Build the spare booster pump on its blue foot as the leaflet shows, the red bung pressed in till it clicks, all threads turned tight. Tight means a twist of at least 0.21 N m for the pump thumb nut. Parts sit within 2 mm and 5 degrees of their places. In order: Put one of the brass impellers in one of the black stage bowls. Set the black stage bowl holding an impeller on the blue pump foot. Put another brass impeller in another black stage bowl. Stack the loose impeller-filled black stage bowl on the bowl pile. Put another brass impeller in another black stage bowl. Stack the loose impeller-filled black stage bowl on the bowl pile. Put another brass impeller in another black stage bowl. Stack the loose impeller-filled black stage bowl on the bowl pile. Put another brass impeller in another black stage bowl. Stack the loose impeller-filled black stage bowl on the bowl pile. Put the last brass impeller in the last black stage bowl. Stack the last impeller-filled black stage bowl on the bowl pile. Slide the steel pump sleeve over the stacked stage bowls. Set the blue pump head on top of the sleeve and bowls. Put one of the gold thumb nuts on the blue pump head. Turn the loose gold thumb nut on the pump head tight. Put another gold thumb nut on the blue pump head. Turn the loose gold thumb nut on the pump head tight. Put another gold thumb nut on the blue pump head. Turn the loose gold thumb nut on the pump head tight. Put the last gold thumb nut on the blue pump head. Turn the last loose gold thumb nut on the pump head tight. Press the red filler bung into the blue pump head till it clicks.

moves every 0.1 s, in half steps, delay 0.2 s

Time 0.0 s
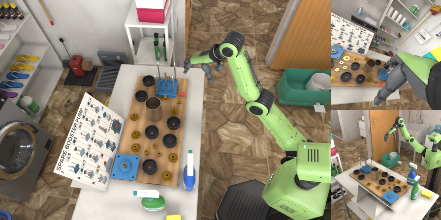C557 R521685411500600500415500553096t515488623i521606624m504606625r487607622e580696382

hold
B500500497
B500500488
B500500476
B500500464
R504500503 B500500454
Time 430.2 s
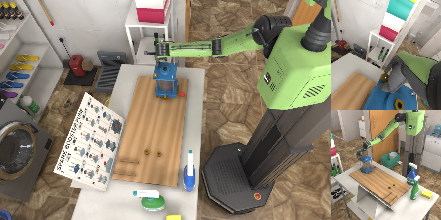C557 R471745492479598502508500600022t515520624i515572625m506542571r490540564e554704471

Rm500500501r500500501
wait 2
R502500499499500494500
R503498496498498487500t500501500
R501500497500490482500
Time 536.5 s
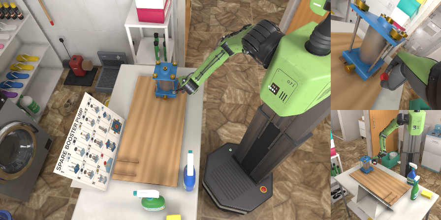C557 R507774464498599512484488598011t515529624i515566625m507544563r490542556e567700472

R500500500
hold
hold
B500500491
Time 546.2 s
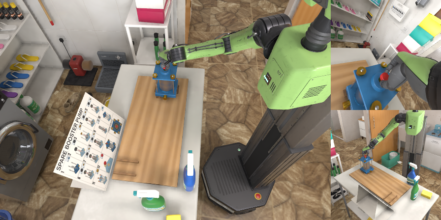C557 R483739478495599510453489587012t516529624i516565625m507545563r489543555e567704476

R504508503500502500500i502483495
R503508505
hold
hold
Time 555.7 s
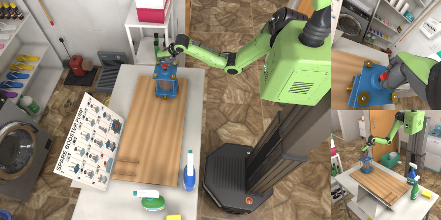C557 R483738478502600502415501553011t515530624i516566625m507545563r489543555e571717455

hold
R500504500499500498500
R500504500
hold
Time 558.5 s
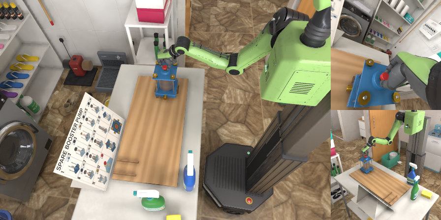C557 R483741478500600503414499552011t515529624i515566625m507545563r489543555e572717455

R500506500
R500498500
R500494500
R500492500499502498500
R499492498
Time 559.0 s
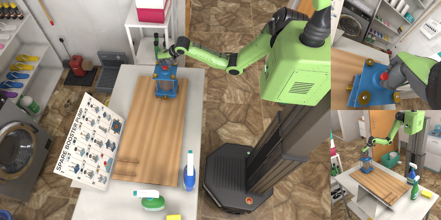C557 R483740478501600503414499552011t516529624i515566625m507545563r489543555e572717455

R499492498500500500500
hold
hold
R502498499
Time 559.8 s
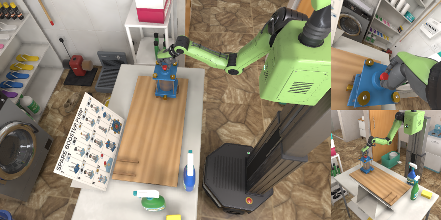C557 R483740478502600503415500552011t516529624i515566625m507545563r489543555e572717455

hold
Rt501518494
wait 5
Rt501515496i503486496
Rt500506499i501494499
Rt500499500i500501500
Rt500498500i499502500
Rt500497500i500503500
Rt500496500i500503500
R500502500t500493500i500506500m500499505r500498504
Ri500504500m500499506r501497506
Rm499500506r501498508
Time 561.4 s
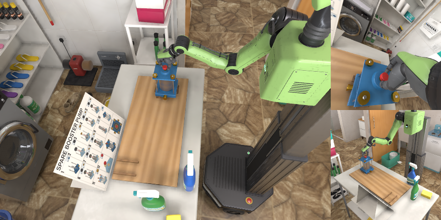C557 R483740478502600503415500552017t516526625i515570625m507545563r489543555e572717455

Rm499500506
Rm500499505r500500504
Rm500499504r500500503
Rm500500502
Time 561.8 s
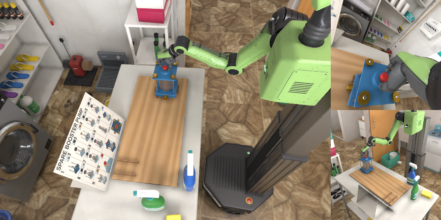C557 R483740478502600503415500552024t515520624i515574625m506545570r490540563e572717455

hold
Rm500500501
R500496500
R502480499
R504462496500502500500
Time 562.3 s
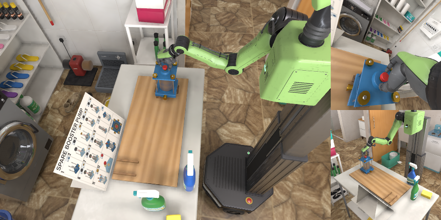C557 R483740478502600503415500552024t515520624i515574625m506543574r490540566e572717455

R519452484
R538450469500498500500
R557450458500496500500
R567452450500494500500
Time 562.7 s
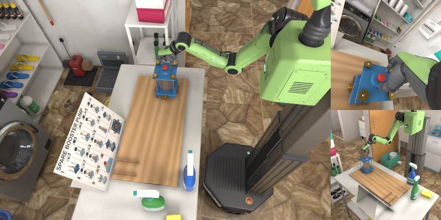C557 R486732475502600503415500553024t515520624i515574625m506543574r490540566e571717455

R568454448499492498500
R564458450499492498500
R551466459499492498500
R537476470499494498500
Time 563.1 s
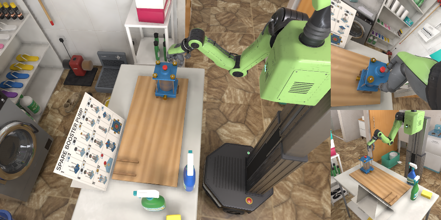C557 R500722465501600503413499549024t515520624i515574625m506543574r490540566e577719453

R522486482499496498500
R511494490
R503498496
hold
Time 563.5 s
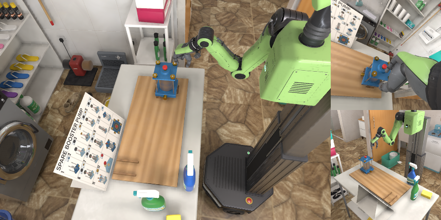C557 R507717460501600503411500545024t515520624i515574625m506543574r490540566e579721450

hold
hold
hold
hold
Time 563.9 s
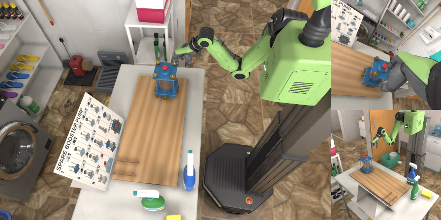C557 R507717460502600503411500545024t515520624i515574625m506543574r490540566e579721450

hold
hold
hold
hold
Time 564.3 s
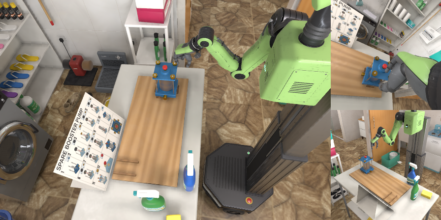C557 R507717460502600503411500545024t515520624i515574625m506543574r490540566e579721450

hold
hold
hold
hold
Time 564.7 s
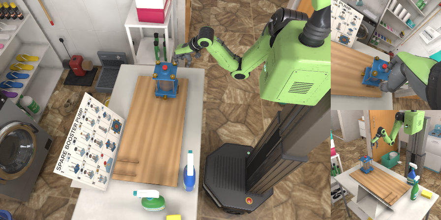C557 R507717460502600503411500545024t515520624i515574625m506543574r490540566e579721450

done
